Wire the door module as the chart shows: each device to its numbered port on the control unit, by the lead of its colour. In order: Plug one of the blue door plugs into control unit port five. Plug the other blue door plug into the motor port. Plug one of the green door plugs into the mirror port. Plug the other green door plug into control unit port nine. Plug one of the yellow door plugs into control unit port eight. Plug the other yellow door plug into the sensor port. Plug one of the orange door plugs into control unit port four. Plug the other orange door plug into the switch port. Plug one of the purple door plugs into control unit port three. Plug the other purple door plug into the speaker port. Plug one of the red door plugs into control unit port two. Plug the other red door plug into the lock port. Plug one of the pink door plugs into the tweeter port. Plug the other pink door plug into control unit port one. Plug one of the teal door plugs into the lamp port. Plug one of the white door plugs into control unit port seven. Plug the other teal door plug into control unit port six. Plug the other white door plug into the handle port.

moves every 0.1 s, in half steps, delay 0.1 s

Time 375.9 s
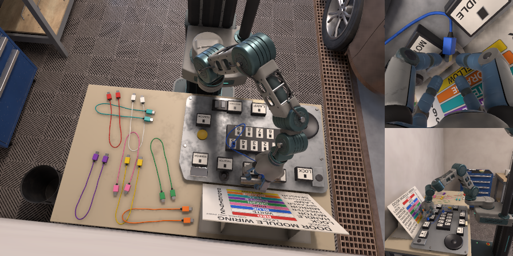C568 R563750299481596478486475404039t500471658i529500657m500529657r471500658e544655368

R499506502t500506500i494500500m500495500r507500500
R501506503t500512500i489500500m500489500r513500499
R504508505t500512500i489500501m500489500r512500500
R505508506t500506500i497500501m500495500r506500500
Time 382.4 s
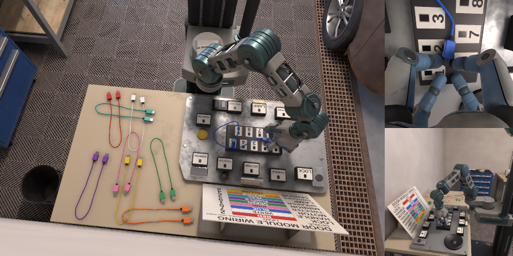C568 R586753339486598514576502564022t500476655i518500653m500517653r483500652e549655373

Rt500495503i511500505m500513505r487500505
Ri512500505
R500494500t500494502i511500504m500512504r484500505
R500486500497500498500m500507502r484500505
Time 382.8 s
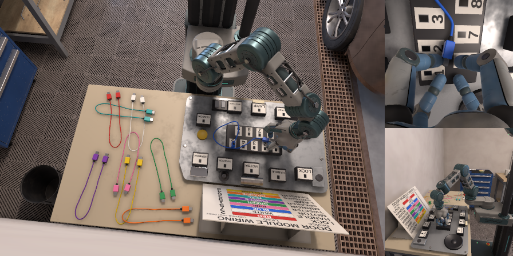C568 R586752339486598514576502565037t500471657i528500657m500527657r477500655e549655373

R500468500494498491500r485500504
R496444502488496482500r493500502
R494430501483494471500i501500500r501500500
R492438502482492463500r504500499
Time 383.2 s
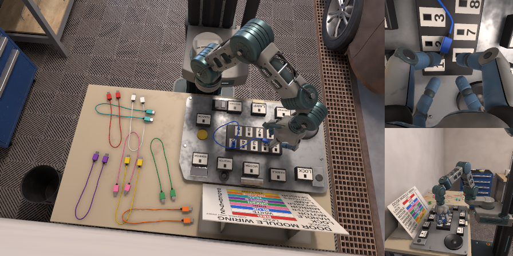C568 R586744339495600507575499566042t500469657i530500658m500531658r465500658e543651377

R491448503481492458500t500504500i497500500m500496500r507500499
R491454503482492456500t500501500i497500499m500497499r503500499
R488452504482496456500t500504499i492500498m500492498r507500498
R482454505485500455500t500501500i498500499m500498499r502500499
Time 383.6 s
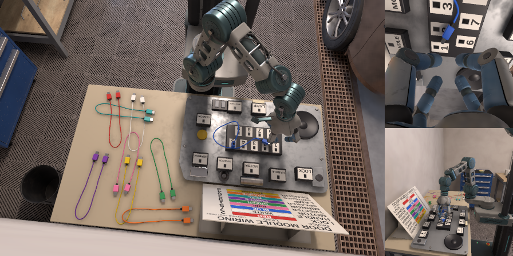C568 R585733339525597493569488571037t500471657i528500657m500528657r470500657e524644388

R472462505487506455500t500504499i495500498m500494498r506500498
R453484509493512454500t500499500i501500500m500501500r499500500
R445514509502520455500t500502499i496500499m500496499r504500499e430500527
R457546506513522460500t500499501i502500501m500502501r498500501
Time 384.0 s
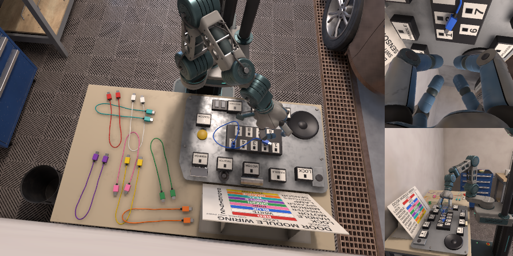C568 R579727340553583482567472568031t500473656i524500656m500524656r474500656e506642400

R473562503519520469500t500503499i497500499m500497499r503500499
R490552500516512484500t500505498i493500497m500493497r507500497
R496532499509506497500t500499501i504500502m500503502r499500502
R497514501504502501500m500506502r496500502
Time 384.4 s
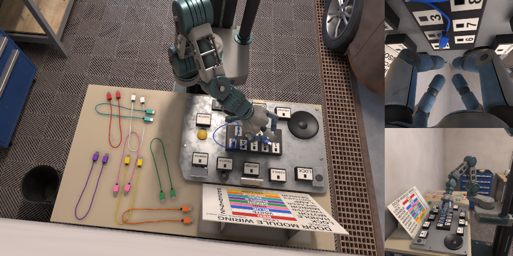C568 R575737341565574483568453557024t500477655i520500654m500520655r478500655e501643396

hold
Ri503500501
hold
hold
R501506498498506499500
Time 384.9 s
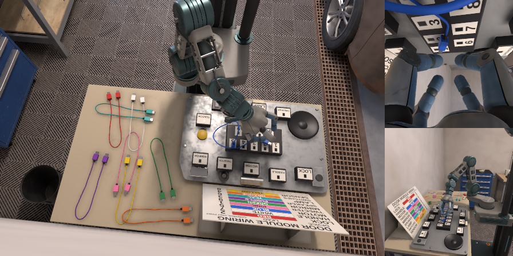C568 R574738341565574484568453556034t500473658i527500658m500527657r473500657e502643394

R503512495495514497500
R505520493493522493500
R506524492491528492500e505502503
R505528493491528492500e507506500
